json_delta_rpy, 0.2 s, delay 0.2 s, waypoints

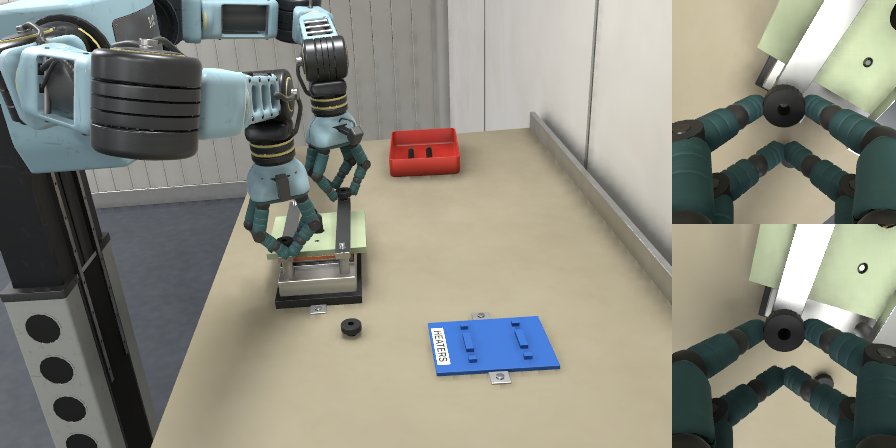R 316 -147 100, 0 0 -100, 95 31 0, 22, tips 19 -19 130, 19 19 131, -19 5 126, -19 -6 126. L 383 64 100, 0 0 -100, -86 -51 0, 22, tips 19 19 131, 19 -19 131, -19 -6 127, -19 7 127. Base. Camera 459 -1001 530, -7 90 -42, 99 4 -9

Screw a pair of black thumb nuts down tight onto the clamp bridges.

{"right": {"position": {"x": -19.6, "y": 5.9, "z": -0.5}, "rotation": {"roll": -0.1, "pitch": 0.4, "yaw": -65.8}, "grip": 0.07, "thumb": {"thumb_x": -0.2, "thumb_y": 16.0, "thumb_z": -5.9}, "index": {"index_x": -1.0, "index_y": -26.9, "index_z": -12.0}, "middle": {"middle_x": 0.0, "middle_y": -8.7, "middle_z": -5.3}, "ring": {"ring_x": 0.0, "ring_y": 10.1, "ring_z": -4.9}}, "left": {"position": {"x": 20.0, "y": -0.3, "z": -0.5}, "rotation": {"roll": 0.0, "pitch": 0.2, "yaw": -65.3}, "grip": 0.07, "thumb": {"thumb_x": -0.1, "thumb_y": -12.1, "thumb_z": -4.0}, "index": {"index_x": -1.0, "index_y": 18.0, "index_z": -7.0}, "middle": {"middle_x": 0.0, "middle_y": 4.0, "middle_z": -2.0}, "ring": {"ring_x": 0.0, "ring_y": -3.9, "ring_z": -1.9}}, "base": {"forward": 0.2, "left": 0.5, "turn_left": 0.0}}
